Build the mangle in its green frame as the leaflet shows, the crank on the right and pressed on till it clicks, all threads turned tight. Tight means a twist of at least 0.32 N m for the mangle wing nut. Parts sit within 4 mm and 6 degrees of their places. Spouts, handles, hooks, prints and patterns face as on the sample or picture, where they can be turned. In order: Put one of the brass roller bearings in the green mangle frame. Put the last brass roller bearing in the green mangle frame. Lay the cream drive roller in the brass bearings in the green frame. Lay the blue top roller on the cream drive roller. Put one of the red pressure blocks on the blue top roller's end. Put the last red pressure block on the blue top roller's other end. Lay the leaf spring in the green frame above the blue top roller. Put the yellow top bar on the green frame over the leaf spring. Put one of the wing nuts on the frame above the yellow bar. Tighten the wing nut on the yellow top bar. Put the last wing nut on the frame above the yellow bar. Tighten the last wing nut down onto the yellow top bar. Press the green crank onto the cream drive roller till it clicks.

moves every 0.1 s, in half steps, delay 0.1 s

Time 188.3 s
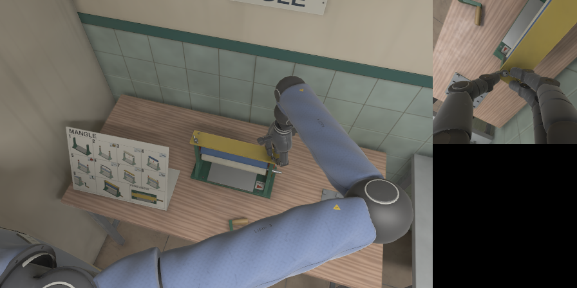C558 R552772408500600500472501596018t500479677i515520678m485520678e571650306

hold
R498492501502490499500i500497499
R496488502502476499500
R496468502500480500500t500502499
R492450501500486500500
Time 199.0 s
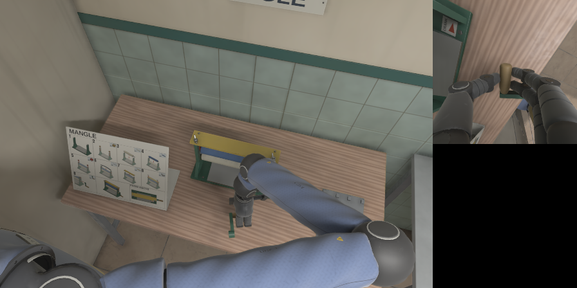C558 R520808366500600501508501400017t500480676i515520678m485520678e575664290

R505388507499508498500e508456471
R512396513499508498500e504462479
R522406521498508501500
R533416528498506501500
R546428537498506501500e498472496
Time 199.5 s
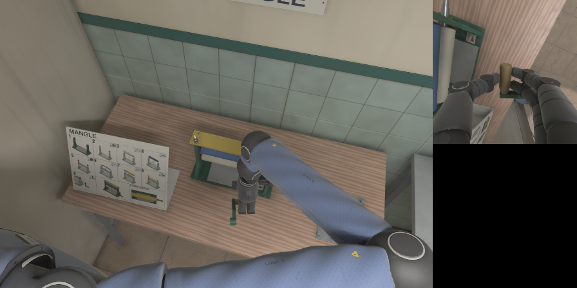C558 R522782368500600501502501400017t500480676i515520678m485520678e576653282

R554438543497506499500e501472502
R567448552499508498500e497480510
R574458558499508498500e497482519
R582470562499506498500e495490526
R586468568500506500500e494486533
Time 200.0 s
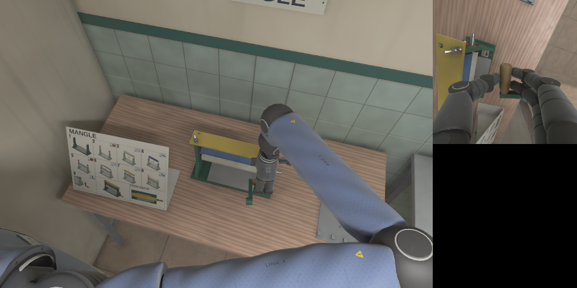C558 R539766381500600500495500400017t500480676i515520678m485520678e576647284

R586472568502508499500e493488540
R589470569501508497500
R588470567501506497500
R585474564501506497500e485480558
R582480563501508497500e481470564
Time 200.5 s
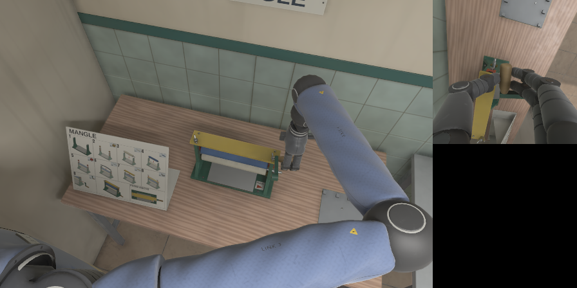C558 R562759399499600500489500401017t500480676i515520678m485520678e574643294

R576486559501508497500e481482564
R567502552501506497500e483502559
R557518544501506497500e484516556
R546538533501508497500e484526556
R537552526501508497500e488546548
